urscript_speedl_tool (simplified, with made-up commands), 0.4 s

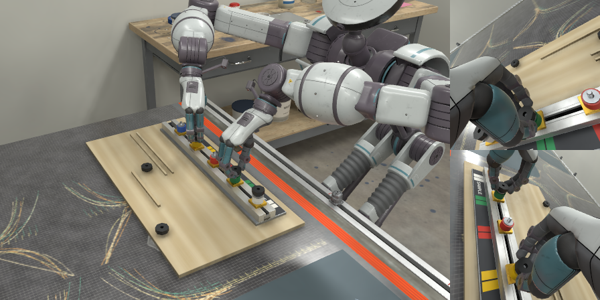R -79 716 1285, 0 100 -3, -7 -3 -100, 22, tips 18 34 153, 34 77 155, 9 77 154. L 38 715 1097, -2 100 -3, 75 3 66, 22, tips 24 -37 153, 33 -81 154, 8 -79 154. Base. Camera 806, 0 52 86, 100 -1 0

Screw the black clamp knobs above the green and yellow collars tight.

right: speedl(in_tool([0.001, 0.000, 0.003, 0.02, -0.05, 1.40]), a=5)
right: rq_move(239)
right: set_thumb([0.004, -0.002, 0.000])
right: set_index([0.000, 0.000, 0.000])
right: set_middle([0.000, 0.000, 0.000])
left: speedl(in_tool([-0.002, -0.002, 0.001, 0.01, 0.03, 0.93]), a=5)
left: rq_move(240)
left: set_thumb([-0.003, -0.001, 0.000])
left: set_index([0.000, 0.000, 0.000])
left: set_middle([0.000, 0.000, 0.000])
set_base([0.000, 0.000, 0.000])
